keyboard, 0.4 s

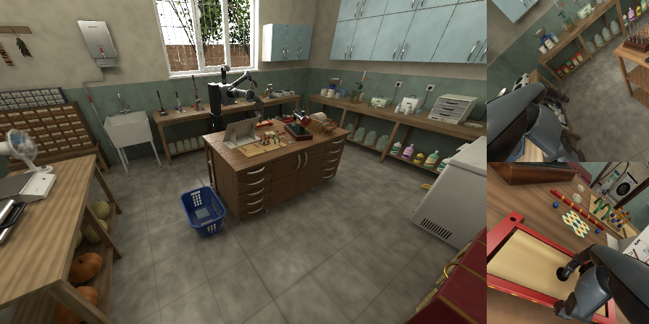R 193 822 2346, -8 99 15, 29 16 -94, 26, tips 17 17 124, 26 75 125, 6 44 75, -13 40 67. L 146 485 2975, 0 100 0, -87 0 -50, 96, tips 17 13 122, 29 -106 123, 6 -107 125, -18 -107 121. Base. Camera 895, -1 53 85, 100 2 0

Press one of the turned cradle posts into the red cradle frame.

R> r32 s1
